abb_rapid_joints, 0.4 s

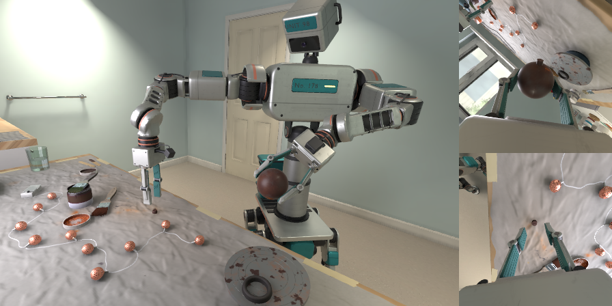R joints 73 91 -89 93 -116 88 -92, 399 -667 69, 0 0 -100, 93 -36 0, 48. L joints 81 -10 -94 62 -114 27 -137, 618 -321 203, 33 -80 -50, 61 58 -53, 77. Torso joints 319. Camera 1146 -495 443, -95 11 -28, 11 99 3
T_ROB_R: MoveAbsJ [72.9,90.8,-88.9,93.5,-116.2,88.0,-91.8], vmax, fine, tool0;
T_ROB_R: g_MoveTo 47.6;
T_ROB_L: MoveAbsJ [81.3,-9.6,-94.3,62.1,-114.1,27.5,-137.0], vmax, fine, tool0;
T_ROB_L: g_MoveTo 77.3;
Set_torso [319.1];

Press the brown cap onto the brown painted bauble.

T_ROB_R: MoveAbsJ [72.5,90.9,-89.2,93.6,-116.1,86.6,-91.5], vmax, fine, tool0;
T_ROB_R: g_MoveTo 44.6;
T_ROB_L: MoveAbsJ [79.7,-9.0,-89.3,59.3,-109.1,31.3,-128.2], vmax, fine, tool0;
T_ROB_L: g_MoveTo 67.7;
